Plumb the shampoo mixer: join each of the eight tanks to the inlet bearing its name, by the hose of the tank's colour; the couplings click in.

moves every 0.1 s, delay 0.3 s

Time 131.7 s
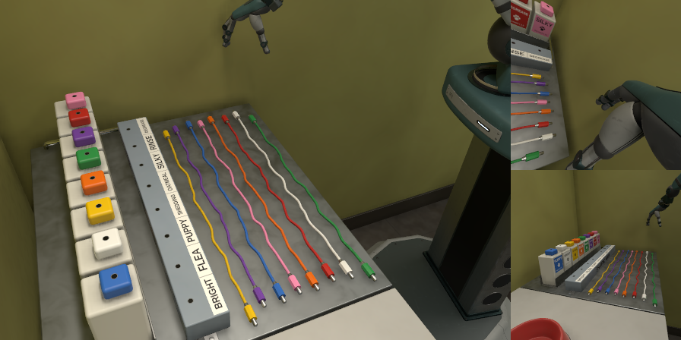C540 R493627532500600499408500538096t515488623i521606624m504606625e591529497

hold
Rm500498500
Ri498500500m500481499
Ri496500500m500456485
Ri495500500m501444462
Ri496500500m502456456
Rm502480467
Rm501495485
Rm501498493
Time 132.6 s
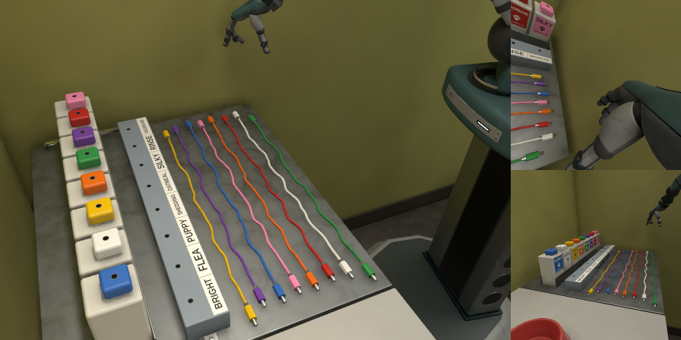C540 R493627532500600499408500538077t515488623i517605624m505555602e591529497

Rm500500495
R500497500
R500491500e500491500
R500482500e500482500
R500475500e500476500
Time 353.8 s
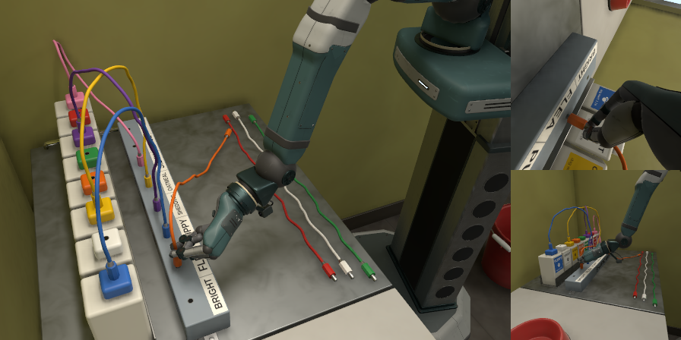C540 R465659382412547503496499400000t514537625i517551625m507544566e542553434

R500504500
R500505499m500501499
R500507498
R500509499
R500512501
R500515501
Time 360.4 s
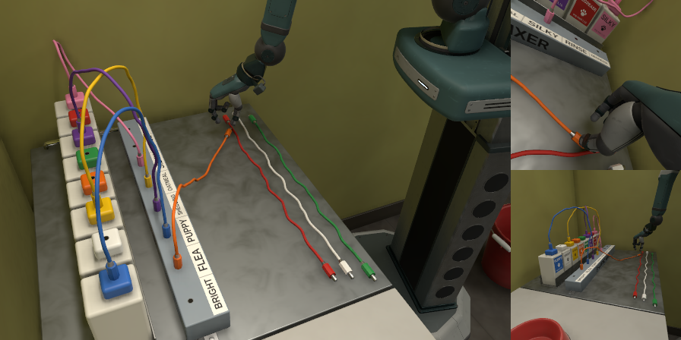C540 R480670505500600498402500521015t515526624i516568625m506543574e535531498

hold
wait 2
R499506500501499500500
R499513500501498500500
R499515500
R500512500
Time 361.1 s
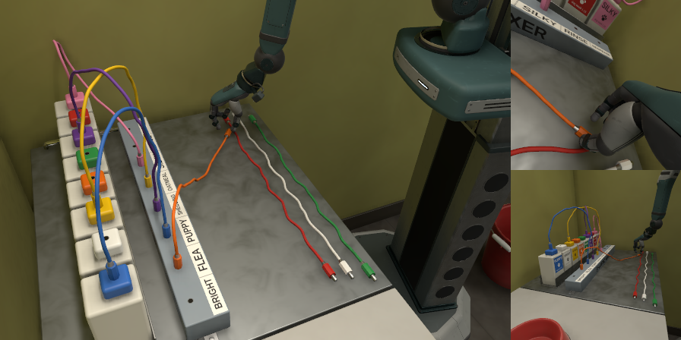C540 R480674506500600498403500522015t515526624i516568625m506543574e532537500

R500507500500500500500
Rt500501500
hold
hold
Ri499500500
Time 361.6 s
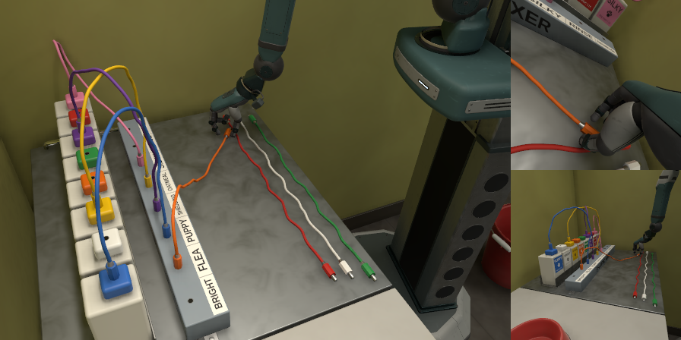C540 R479679506500600499402500521015t515526624i516567625m506543574e529541500

Rt500506500i500496500
hold
R501505500
Rt500507499i500495500
Ri500495500
Rt500507499i500495500
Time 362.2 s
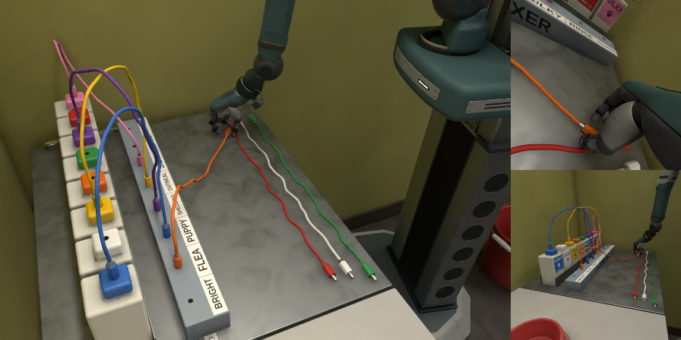C540 R479679506500600499402500521013t515526625i515566625m506543574e530541500

Rt500505500i500495500
Rt500504500i500495500
Rt501501499i501497499
Rt501505498i501494497m500500499
Rt501508497i502491496m501500497
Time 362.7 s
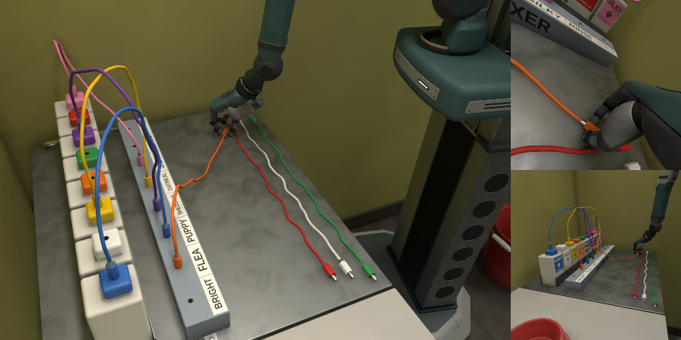C540 R479679506499600499402499521004t515533624i515561626m506543574e529541500

hold
R501503499502496498500m500500497
R500501499506490496500i501492498m500500497
R500500499509487496500m500500497
R501501498509487498500
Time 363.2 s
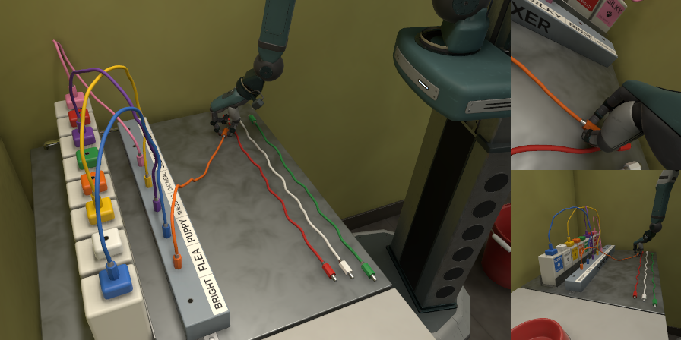C540 R479679506499600499402499521003t515534624i516559625m507544572e529542500

R501501498507490499500m500500497
hold
hold
Rm500500497
hold
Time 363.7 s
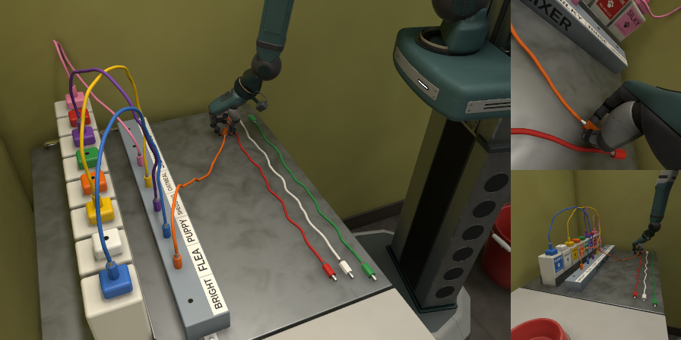C540 R479679506502599511400501503003t515534624i516559625m507544568e530541499

R501497500t501513496i502486495m500501498
R501491500t502522492i504478491
R500482498t502523491i504477490m500501499
R499473495499501501500t502524490i504477489
R498468488496503504500
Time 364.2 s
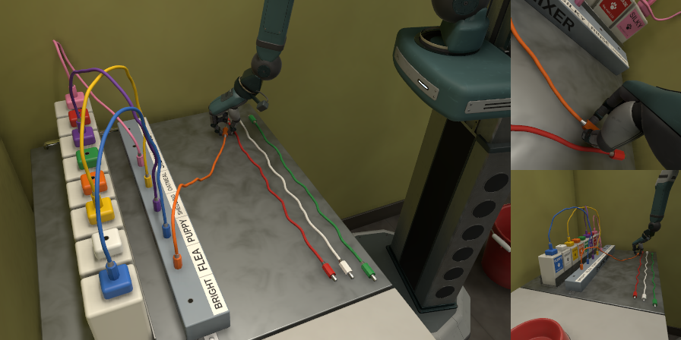C540 R479678506502599512400502501003t515534624i516558625m507544564e530540499

R496467479493506508500i502476489m500500499
R496469471490507510500t505523491
R495474466488508512500
R495478464487508512500t508523491
R495480464486507512500
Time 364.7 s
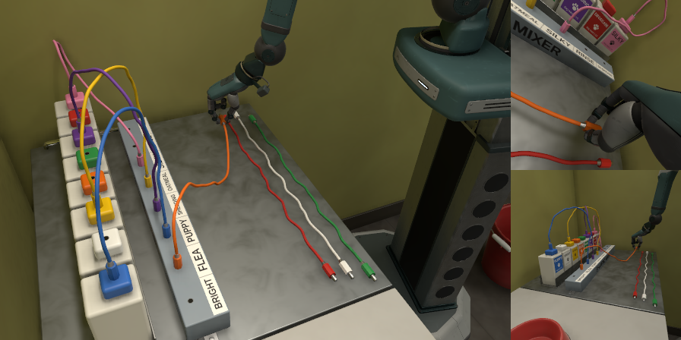C540 R478664499495600506400494507001t512535623i517558625m507545563e535530495

R495480464485506512500
R494480464485506511500
R494481465484505511500
R495481465483505510500
R495482466483504510500
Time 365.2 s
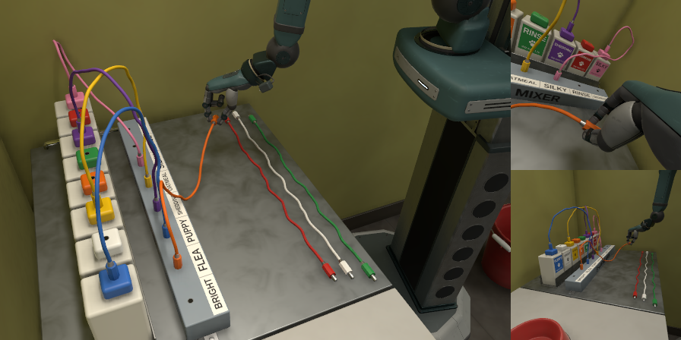C540 R475652481474595484405478523002t515534624i516558625m507545563e538524487

R495482466483503509500
R495483466482503509500
R494483467482502508500
R494483467482501508500
R495483468481501508500
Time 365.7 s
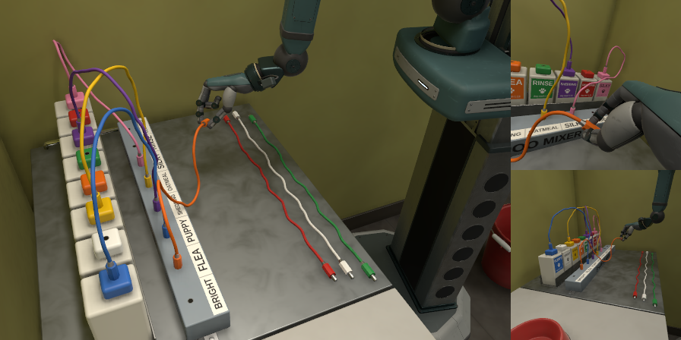C540 R471642463457581460412472538002t515534624i516558625m507545563e539523479

R495484468481501507500
R494484468481500506500
R493484468481499506500
R494485469481499505500
R490486469481498505500
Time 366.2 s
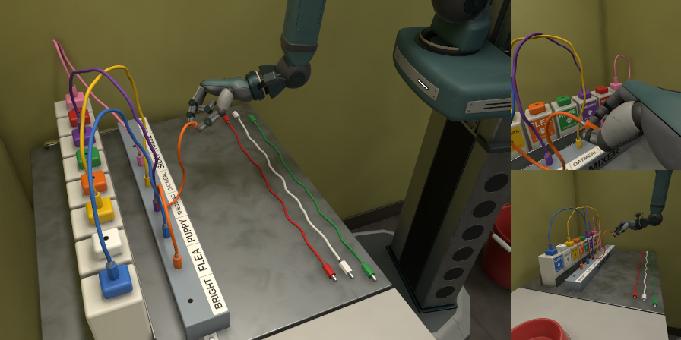C540 R468633446447558438416475549002t515534624i516558625m507545563e539525471

R483487468480498505500
R472491468481498504500
R462495469482498503500
R455499472484499503500
R451501476486499503500
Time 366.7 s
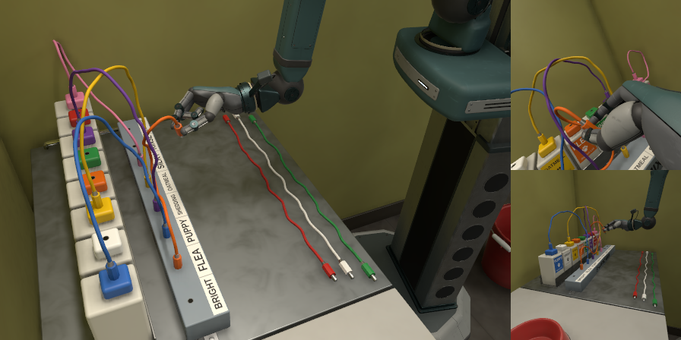C540 R462624429445529422417486554002t516534624i516558625m507545563e538530464

R449504480488500502500
R450506482489500502500
R455508484491500501500
R463510487493500501500
R474511492495500501500
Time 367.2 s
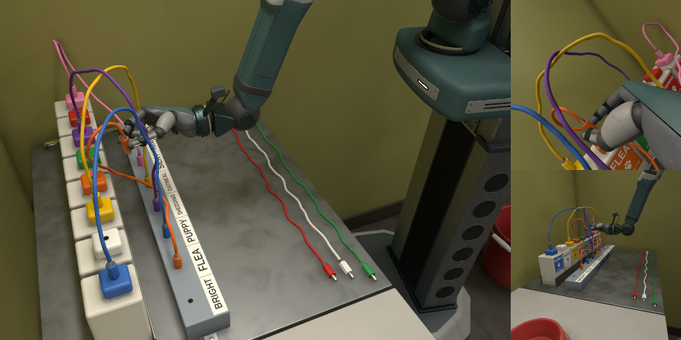C540 R439623415445506416416496554002t516534624i516558625m507545563e531545458

R485514497
R493512501499500500500
R498507502t502524490i504477490
hold
hold
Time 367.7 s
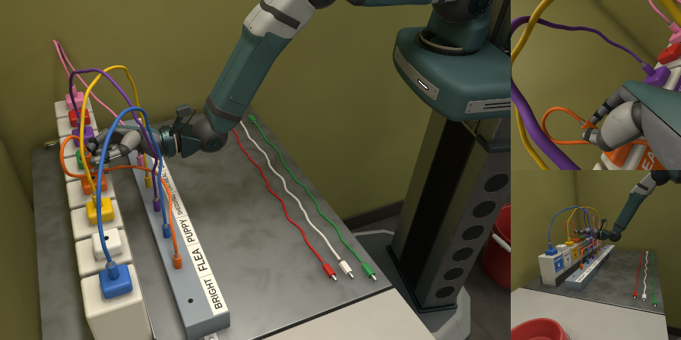C540 R425629409446496416416500554002t516534624i516558625m507545563e527562456

hold
hold
hold
R499500501500500500500
hold
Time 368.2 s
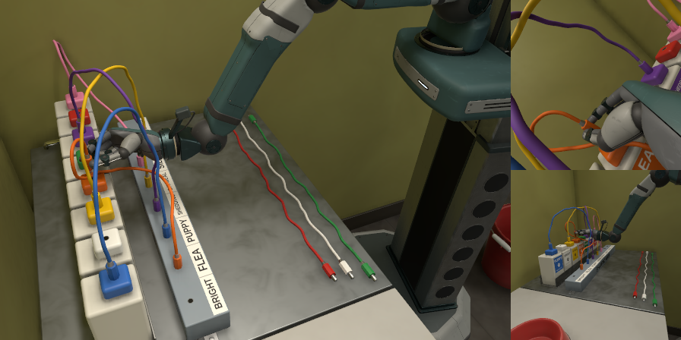C540 R424630410446496416416500554002t515535623i519558625m507545563e526564456

R500500501
Rt505523491i502476489
hold
hold
hold
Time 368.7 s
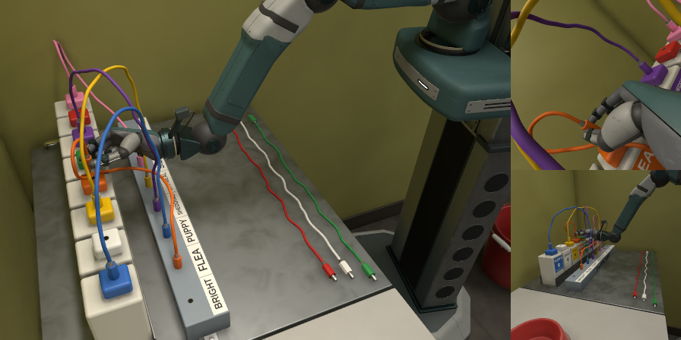C540 R424630410446496416416501554001t514535623i519558625m507545563e526564456

hold
hold
hold
hold
hold
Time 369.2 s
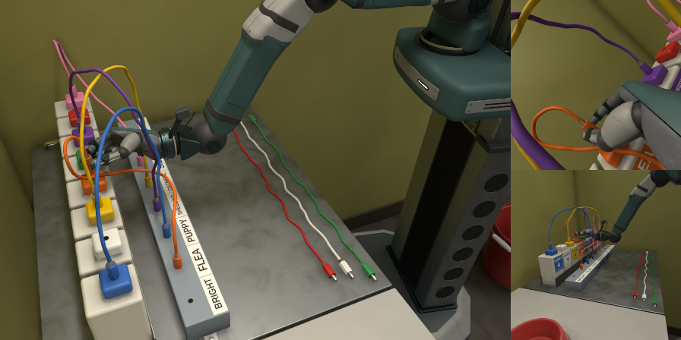C540 R424630410446496416416500554002t516535624i516558625m507545562e526564456

R500503499
R499506499
R499507499
R499505500
R500505500
R501504500
R500503500
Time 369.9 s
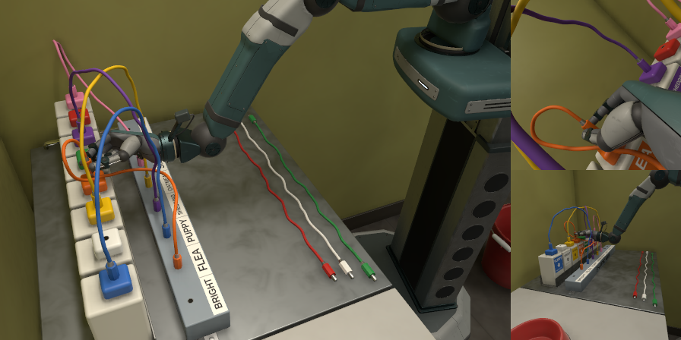C540 R424631410446496416416500554002t516535624i516558625m507545562e526566456

R500502500
hold
hold
hold
hold
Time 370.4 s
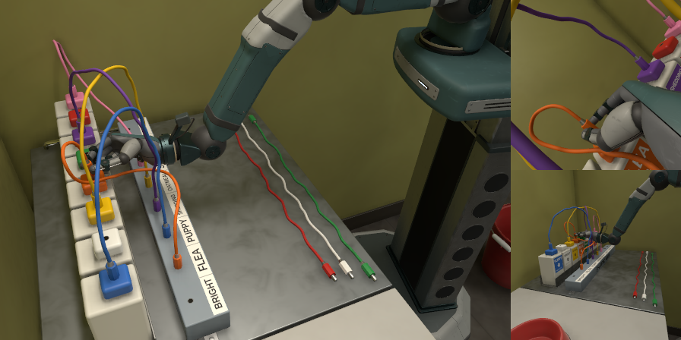C540 R424633410446496416416500554002t516535624i516558625m507545562e526568456

hold
R500503501499500502500
R501505501497500504500
R501507501
R501508500499500501500
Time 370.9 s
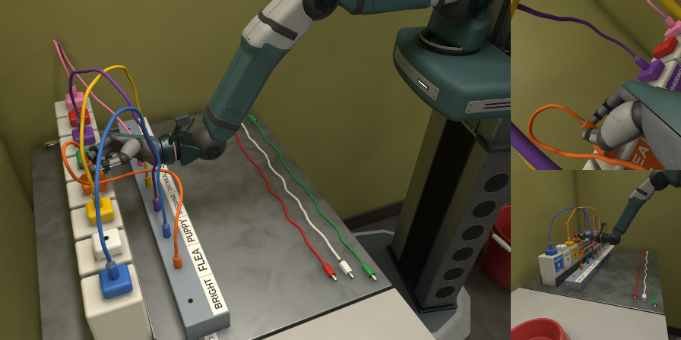C540 R424633410446496416416500554002t516535624i516558625m507545562e526568456

R500509500
R500510500t501523491
R501510500
R501511500
Rt499523491
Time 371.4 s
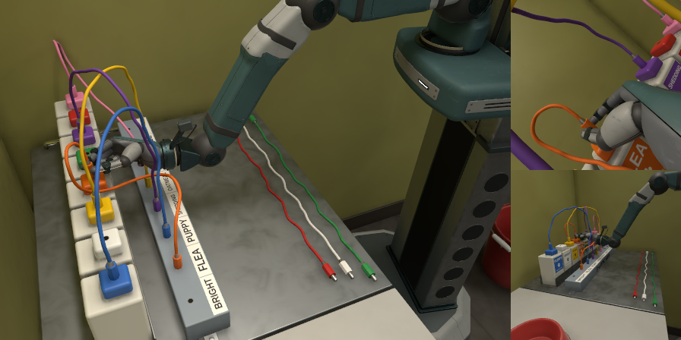C540 R424634410446491416416498554002t518535624i516558625m507545563e526572456

hold
R501503500t497522491i505476489
R501498499
R501498499
hold
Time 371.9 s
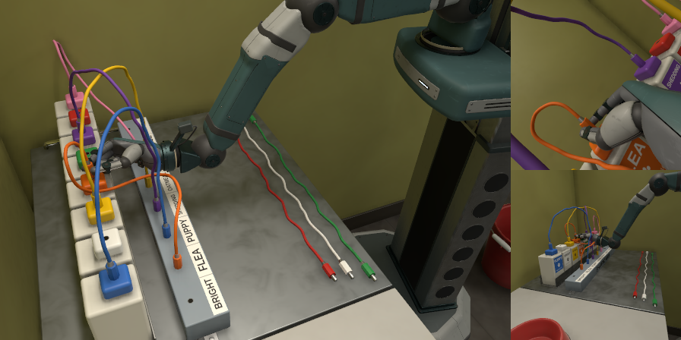C540 R424635410446490416416498554001t520535624i516558625m507545562e526574456

hold
R500500500t498522491
Rt498517494i503481492
Rt499506498i501493498
R500500500t500499500i500501500
Rt501497500i500503500
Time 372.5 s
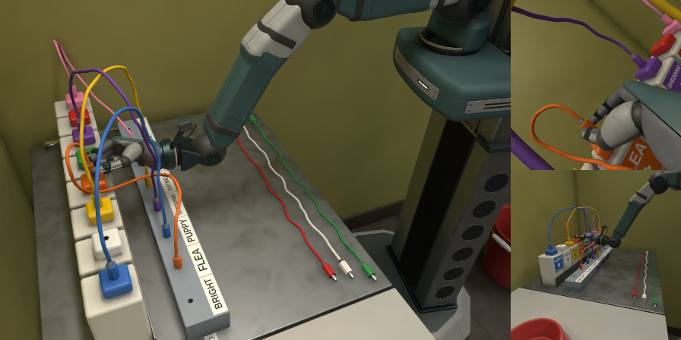C540 R424634410446491416416499554002t517535624i516558625m507545562e526571456

Rt500496500i499504500
hold
Ri500503500
Rt499499500m500500502
R500499500501500499500t498499500m500499507
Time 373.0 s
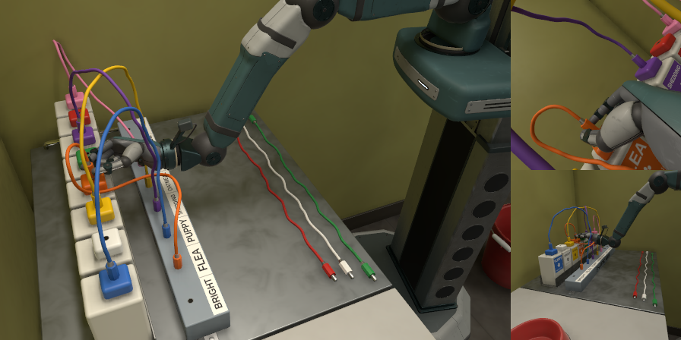C540 R424635410446492416416499554006t518532624i516561625m507545562e526571456

R500496500505500497500m500499505
R499493499510500493500m500499508
R499491499513500491500
R500491499514500491500m499500505
R500491499514499491500
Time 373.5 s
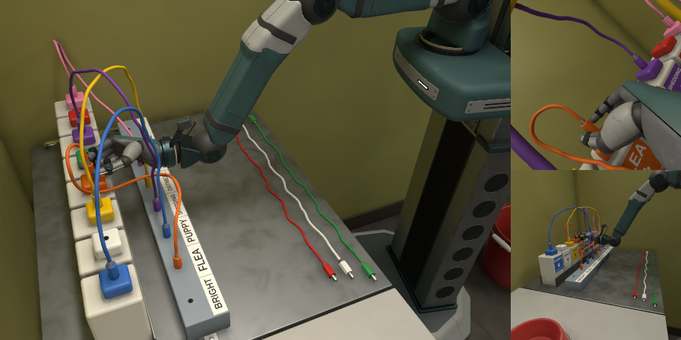C540 R424634410446497416416499555010t516530624i516565625m507544568e526569456

R499491499514499491500m500500502
R499491499514498491500
R499491499514498491500m500500501
R499491499513497491500
R499492499512497491500
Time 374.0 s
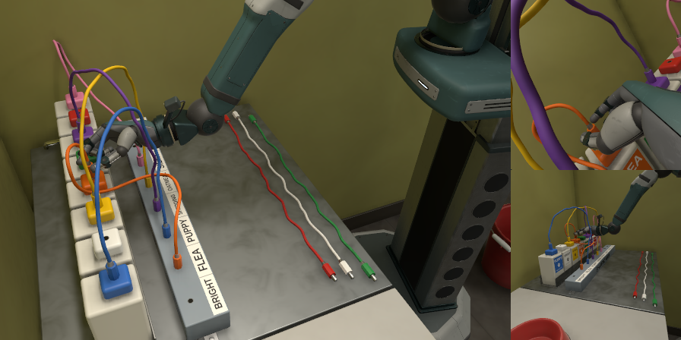C540 R424631410448526418415499553010t516529624i516565625m506543574e528554457

R500495499508498494500
hold
hold
hold
Rt500504500i500495500
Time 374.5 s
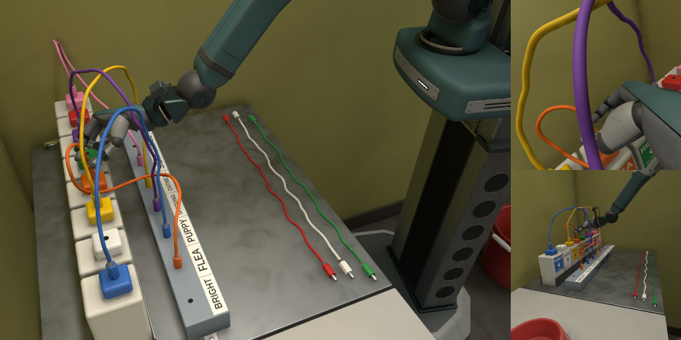C540 R424628409456547423413500550010t515529624i516565625m506543574e531544458

hold
R499500500i500495500
Rt499503500i500494500
Rt499503500
R500500500501500500500t500503500i501494500
Rt500503500i501494499
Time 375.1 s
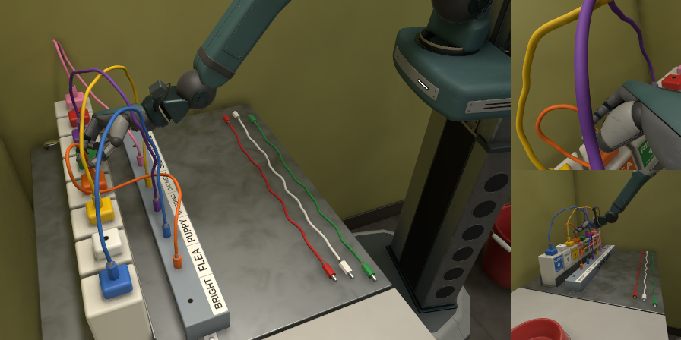C540 R424628409456547423413500549004t516533624i516560626m506543574e531544458

Rt500504500i501494499
Ri500497499
R500501500t500506498i501492497m500500499
R500503500t501512496i502486495m500500497
R500504500
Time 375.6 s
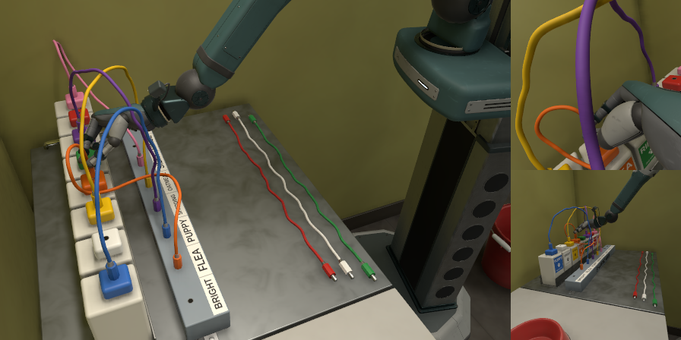C540 R423628409456547423413500549000t515536624i516554626m506543574e531544458

Rt501513496i503485495m500500497
R501504500500500499500t501516494i503483493m500500497
Rt501519493i503481492m500500497
R500503500t501522492i502478490m500500497
Rt501524490i502476488m500500497
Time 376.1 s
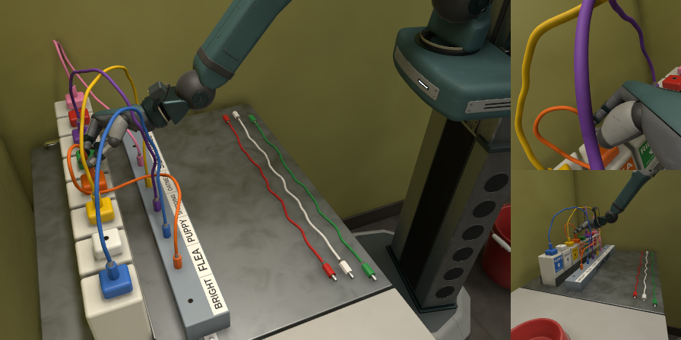C540 R423628409456547423413499549000t516536624i517553626m506543571e531545458

Rt501526489i502474487m500500497
R500504501i504474487m500500497
R501506501m500500497
R501509501
R501511501m500501498
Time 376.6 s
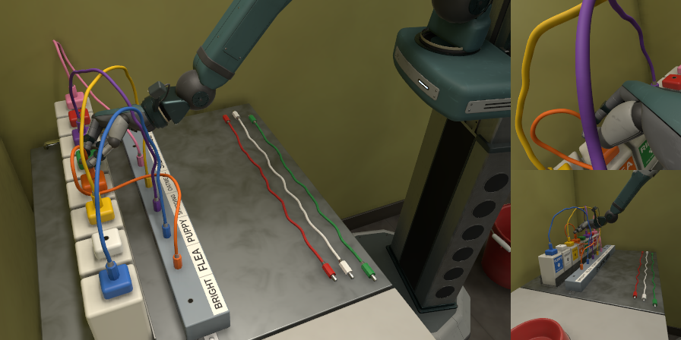C540 R424628409456547423413500549000t516537624i517552626m506544567e531545458

R500515501
R500518501
R500521501t502527489
R500523501
R502526501
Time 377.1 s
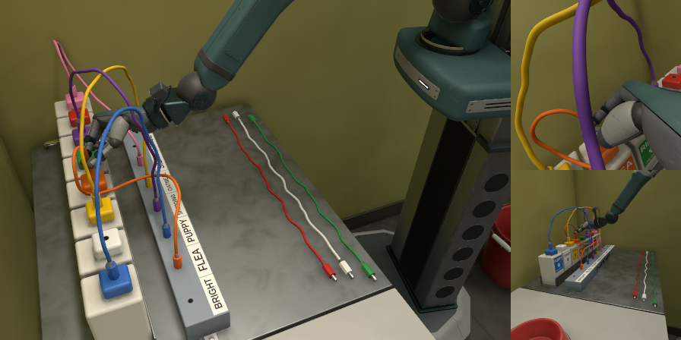C540 R424629409456546423413499549000t516536624i517551625m506544563e531546458

R502525501
R504524501
R503522501
R503510501
R503498501
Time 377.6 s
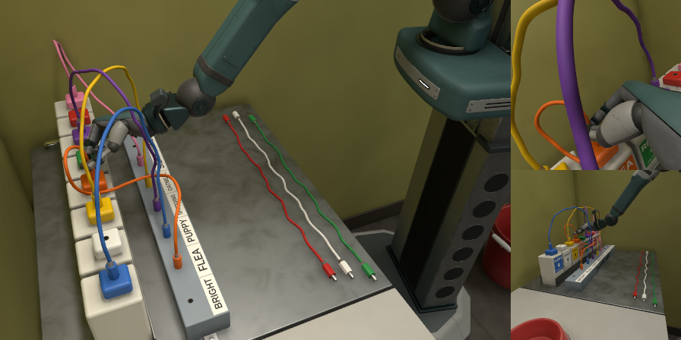C540 R423631409455545423413498550000t520537624i517549625m506545563e530549458

R503496501
hold
hold
hold
R502498501t499522491i504479490m500500501
